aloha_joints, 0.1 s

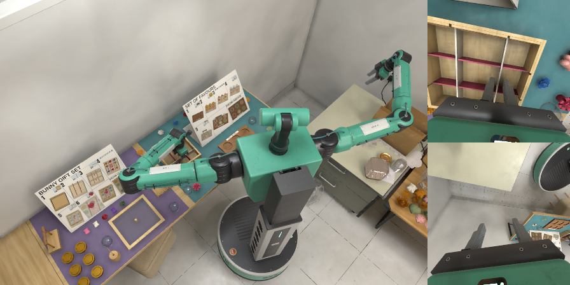R joints 86 89 -74 64 -69 95 106, 475 -751 281, 28 37 -89, -79 61 0, 62. L joints 70 85 -93 128 74 -73 -19, 384 409 52, 0 1 -100, -91 -42 -1, 20. Torso joints 652. Base. Camera -562 411 1630, 53 -11 -84, -24 -97 -2
[1.228, 1.486, -1.629, 2.239, 1.283, -1.281, -0.339, 0.18, 1.510, 1.553, -1.284, 1.112, -1.204, 1.657, 1.848, 0.56, 0.652, 0.000, 0.000, 0.000]

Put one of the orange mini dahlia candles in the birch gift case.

[1.276, 1.524, -1.566, 2.234, 1.378, -1.353, -0.313, 0.18, 1.510, 1.553, -1.283, 1.113, -1.204, 1.657, 1.848, 0.56, 0.652, 0.000, 0.000, 0.000]
